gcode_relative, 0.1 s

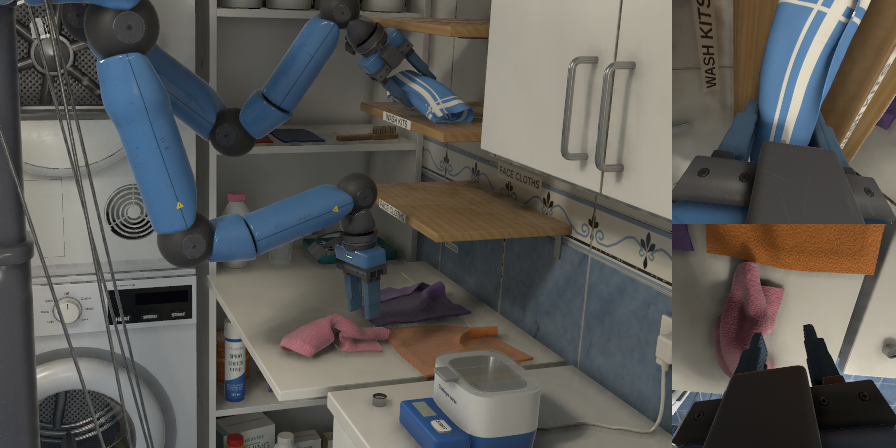R 517 -192 97, 11 0 -99, 25 -97 2, 44. L 669 -57 490, 74 -3 -67, -67 3 -75, 57. Base. Camera -122 -1687 677, 35 90 -25, 94 -35 3

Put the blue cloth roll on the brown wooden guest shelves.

T2 G91 G1 X0.5 Y0.0 Z-1.4 A0.1 B0.6 C0.0 S54.0
